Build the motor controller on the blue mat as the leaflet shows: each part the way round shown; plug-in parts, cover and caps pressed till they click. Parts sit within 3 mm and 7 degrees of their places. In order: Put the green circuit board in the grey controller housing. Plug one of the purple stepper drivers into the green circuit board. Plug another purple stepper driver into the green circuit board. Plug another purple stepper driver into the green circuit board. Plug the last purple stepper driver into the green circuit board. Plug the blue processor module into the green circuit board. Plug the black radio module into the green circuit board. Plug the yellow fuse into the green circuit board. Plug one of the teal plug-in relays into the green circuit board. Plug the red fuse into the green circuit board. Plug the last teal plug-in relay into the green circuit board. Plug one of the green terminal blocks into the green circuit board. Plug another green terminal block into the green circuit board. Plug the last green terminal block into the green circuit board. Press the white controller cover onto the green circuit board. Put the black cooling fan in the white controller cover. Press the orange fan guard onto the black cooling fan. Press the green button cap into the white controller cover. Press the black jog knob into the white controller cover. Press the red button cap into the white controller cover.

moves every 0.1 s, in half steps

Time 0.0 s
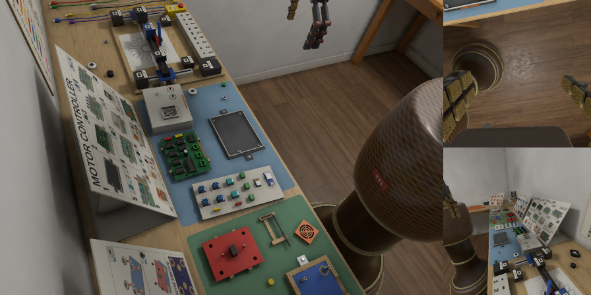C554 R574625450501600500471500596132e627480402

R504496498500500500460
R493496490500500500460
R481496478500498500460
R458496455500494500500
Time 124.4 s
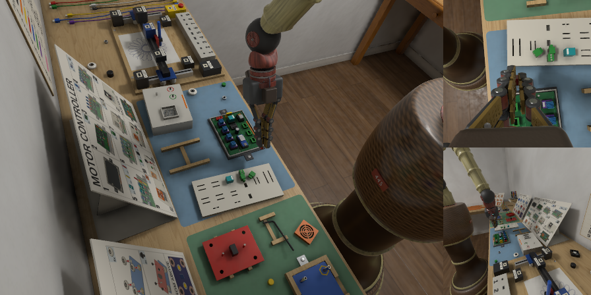C554 R550664378518588456406501465003e589513392

R533508437456506485500
R533522441459506486500
R529534448462506489500
R520538467474504492500
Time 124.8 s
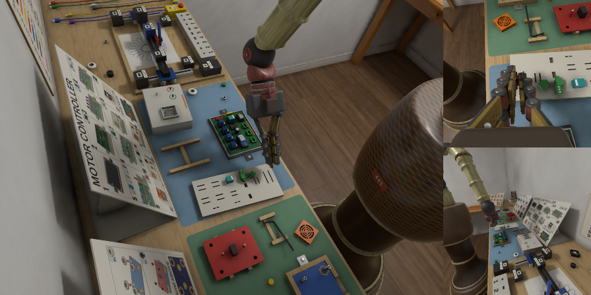C554 R556668366524570432405502468003e583526397

R511530486488502497500
R505516498
R505504498500502500500
Re484504503
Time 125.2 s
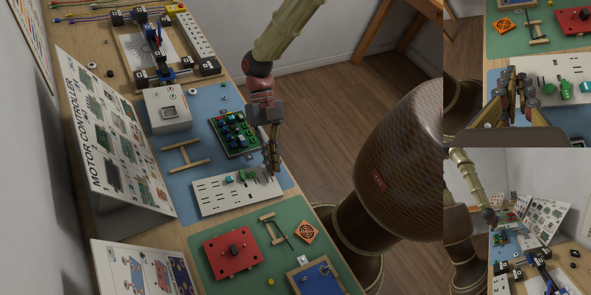C554 R557672364524565428405502469003e581532399

hold
hold
R501502497
R502504495
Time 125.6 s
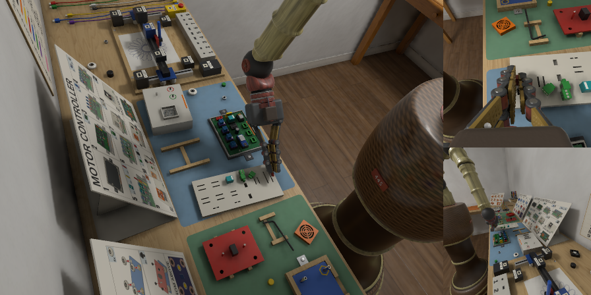C554 R557673364524565428405502470003e580532399

R505504496
R504502498
R504502498
hold
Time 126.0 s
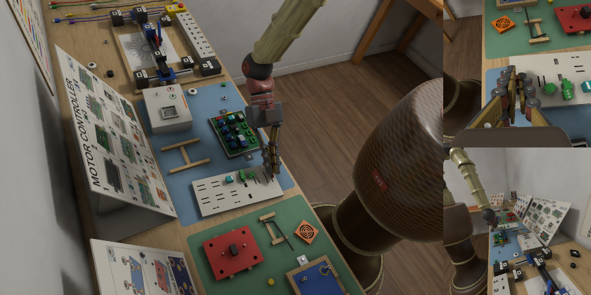C554 R557674364524565428405502470003e580533399

R504500498
R502500499
R502502499
hold
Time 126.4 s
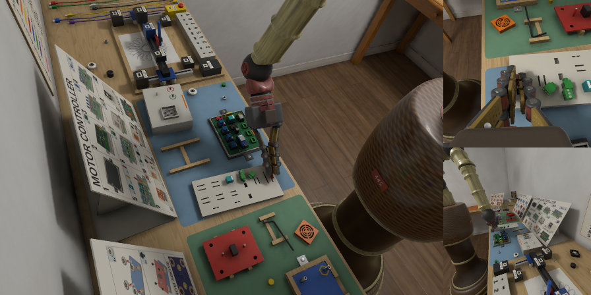C554 R557675364524565428405502470003e580533399

hold
hold
R504498498500500500510
R504498498500500500503
hold
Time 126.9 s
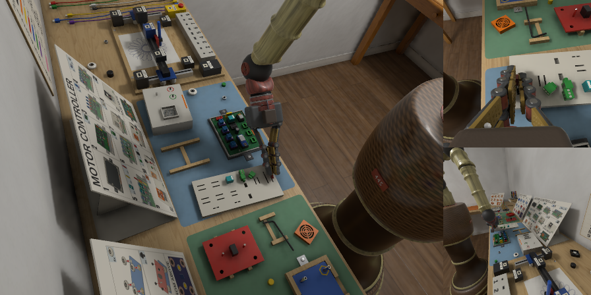C554 R557675364524565428405502470006e579534399

hold
hold
hold
hold
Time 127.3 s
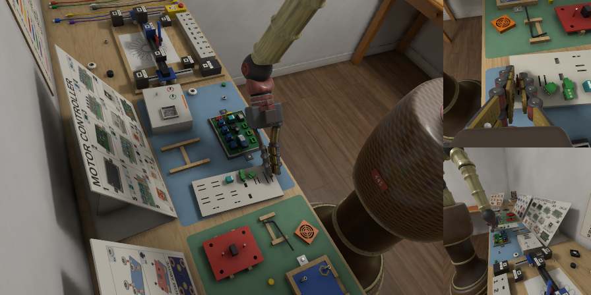C554 R558675364524565428405502470008e579534399

hold
hold
R502496499501500502506
R502492499
R502480499
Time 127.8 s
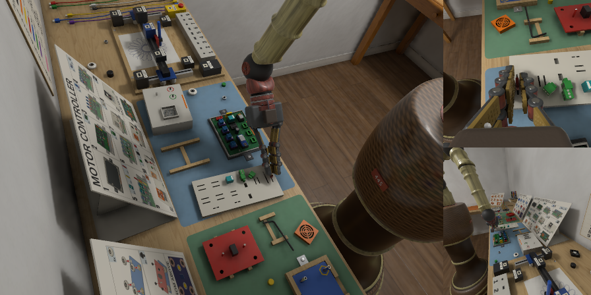C554 R557674364524565428405501470009e580533399

R504470498504500500500
R503472497520500506500
R502480495536498512500
R503488492546498514500
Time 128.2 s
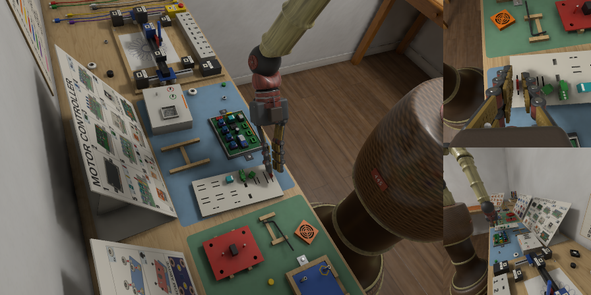C554 R558670364520578441405501469014e584522393

R505494491549498515500
R506498493549498517500
R505500496549498517500
R505502496549498515500
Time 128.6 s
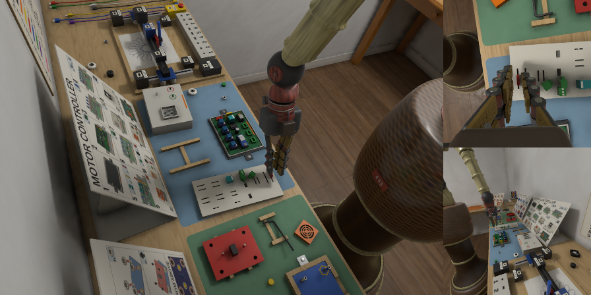C554 R558670362510595471405501469014e590509378

R503502497547498516500
R501504497541498514500
R502508499534498511500
R501508497521500508500
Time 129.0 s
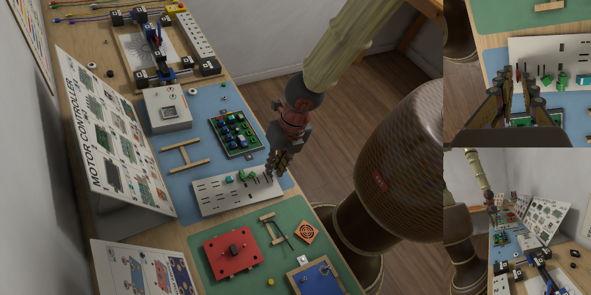C554 R558672362501600498406500467014e591504365

hold
hold
hold
hold
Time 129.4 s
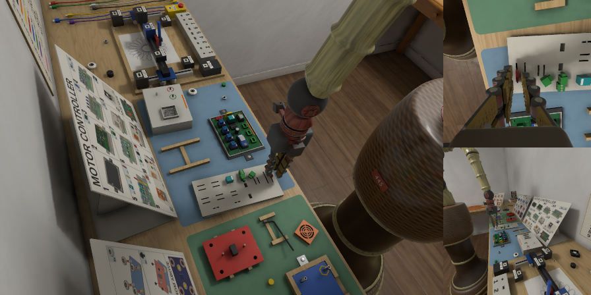C554 R558672362500600500405500468014e590504363

hold
R502506499
R504516498
R504520498
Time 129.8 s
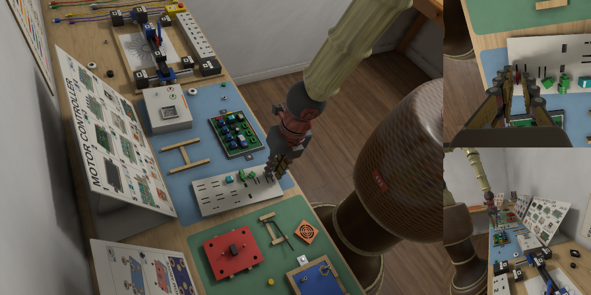C554 R558675362500600500405500468014e589505363

R502518499500498500486
R502510499
R503504501
hold
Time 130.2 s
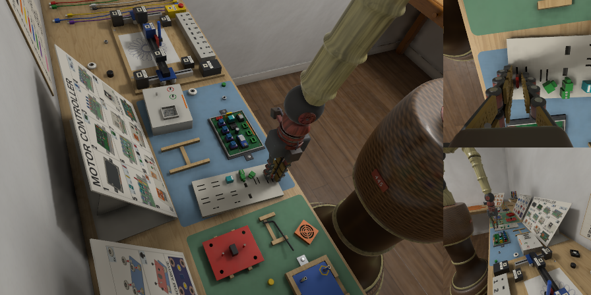C554 R558677362500600500406500467013e587508363

hold
Re484500494
hold
hold
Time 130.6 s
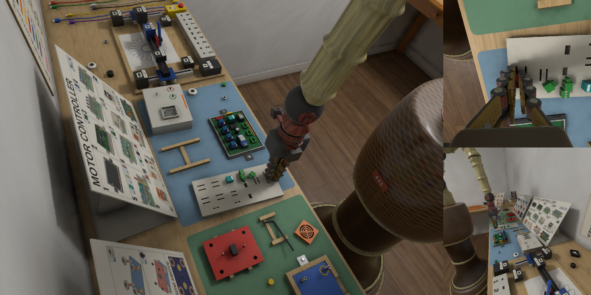C554 R558677362500600500406500467004e586507363

hold
hold
hold
hold
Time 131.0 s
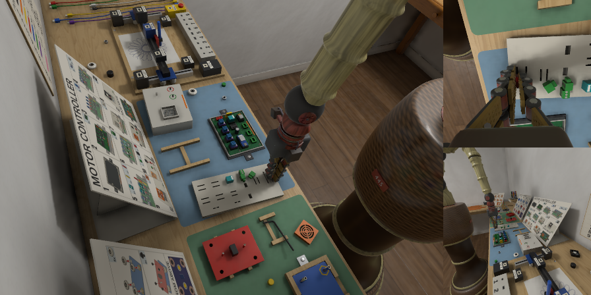C554 R558677362500600500406500467004e587507363

hold
hold
R503488501
R502476504500502500500
R496458511500512500500
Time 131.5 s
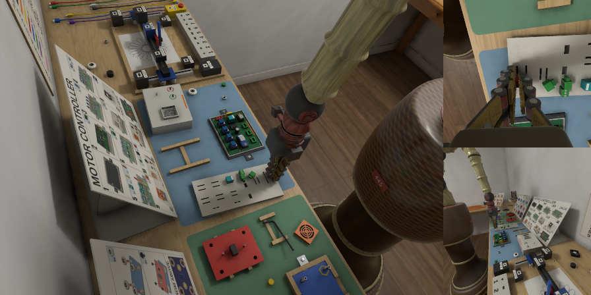C554 R558675362500600500406500467004e588506363

R484446523500524500500
R465446549500540500500
R447456572500556500500
R436472586499568498500
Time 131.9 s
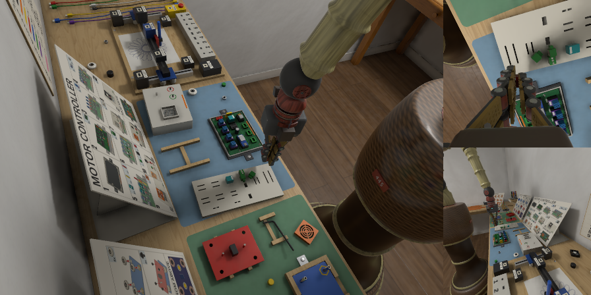C554 R552666371500600500400500494004e591500369

R433486589500574500500
R435494589502578499500
R436496588503578501500
R438496587503578501500
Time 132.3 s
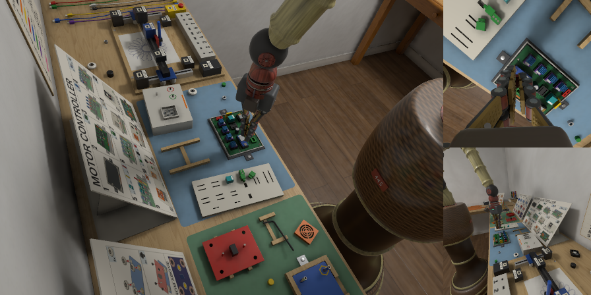C554 R537664389501600499411501547004e588504380

R438498587501576502500
R438506582501568502500
R444514576501560502500
R457526556503546501500
